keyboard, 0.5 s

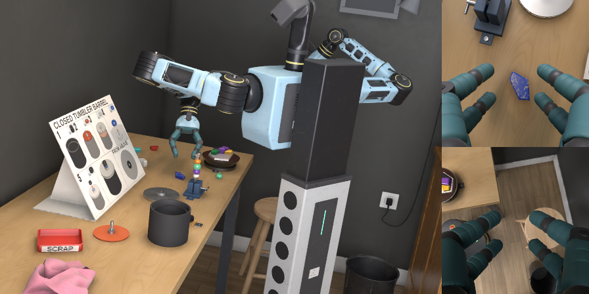R 365 387 2312, -49 85 21, 38 0 92, 29, tips 19 -23 131, 19 22 131, -19 23 131, -19 -23 131. L -52 629 1937, 1 85 -53, -100 0 -3, 45, tips 19 30 131, 19 -30 131, -19 -31 131, -19 31 131. Base. Camera 719, 3 29 96, 99 -12 0

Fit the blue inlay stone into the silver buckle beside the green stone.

L> a2 f22 s5 q7
